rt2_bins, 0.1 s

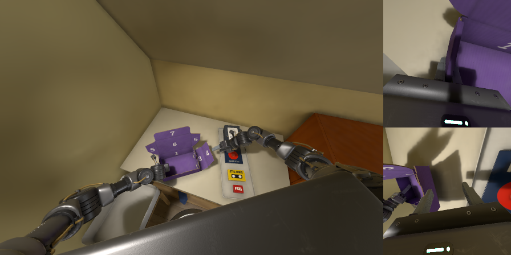R 499 -297 89, 24 56 -79, 4 -82 -57, 70. L 495 102 22, 48 3 -87, 5 -100 0, 9. Base. Camera 122 -20 875, 61 -15 -78, -24 -97 0

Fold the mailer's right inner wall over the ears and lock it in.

0 128 139 127 142 128 128 92 128 128 128 128 128 128 237 128 128 128
